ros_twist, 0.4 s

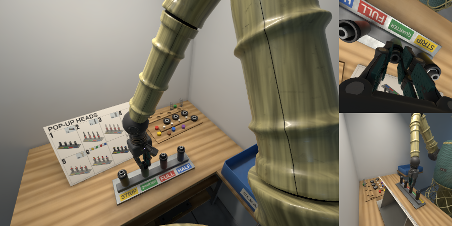R 513 -68 145, 0 0 -100, -27 96 0, 20. Base. Camera 130 -33 712, 72 -30 -63, -38 -93 0

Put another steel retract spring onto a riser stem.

twist: {linear: {x: 0.000, y: -0.001, z: -0.001}, angular: {x: 0.00, y: 0.00, z: 0.00}}
gripper: {position: 0.039}
cmd_vel: {linear: {x: 0.000, y: 0.000}, angular: {z: 0.000}}
